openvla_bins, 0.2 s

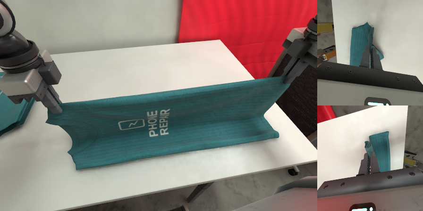R 373 -79 443, 1 67 74, 17 73 -66, 4. L -251 3 374, 0 66 75, -17 -74 66, 5. Base. Head -16 50. Camera 1276, 0 -64 -77

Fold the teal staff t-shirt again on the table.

131 133 110 125 128 128 0 131 133 109 125 128 128 16 128 128 128 128 128
